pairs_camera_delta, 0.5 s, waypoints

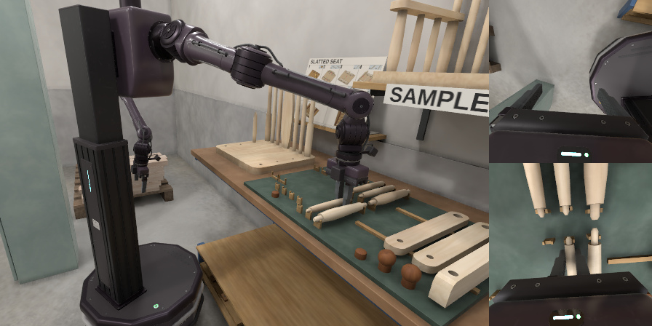R 288 113 804, 0 94 33, 48 29 -83, 17. L -552 112 1443, -22 87 43, 57 48 -67, 110. Base. Camera 1162, 3 -95 -32

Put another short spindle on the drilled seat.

R: position x=+3 y=-53 z=-2 rotation rx=+1.6 ry=-0.4 rz=-3.0 grip=-17 | L: position x=+0 y=+0 z=+0 rotation rx=-0.1 ry=+0.0 rz=-0.1 | base forward=+0 left=+0 turn_left=+0.0
